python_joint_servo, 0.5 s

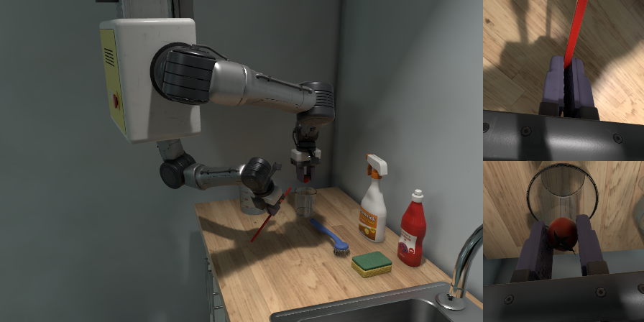R joints 76 -4 -115 58 -90 63 -18, 548 73 143, 0 0 -100, -99 12 0, 27. L joints 10 -1 -61 100 -25 -103 -104, 350 -43 110, 47 24 -85, 39 -92 -4, 5. Torso joints 618. Base. Camera -215 -1036 663, 40 86 -32, 91 -42 -2
right.servo_j([1.329, -0.077, -2.002, 1.010, -1.569, 1.095, -0.312])
right.gripper.move(0.027)
left.servo_j([0.167, -0.021, -1.060, 1.746, -0.429, -1.797, -1.808])
left.gripper.move(0.005)
torso.move(0.618)
base.move(0.000, 0.000, 0.000)

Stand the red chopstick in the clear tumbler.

right.servo_j([1.244, -0.106, -2.020, 0.898, -1.588, 1.049, -0.369])
right.gripper.move(0.025)
left.gripper.move(0.006)
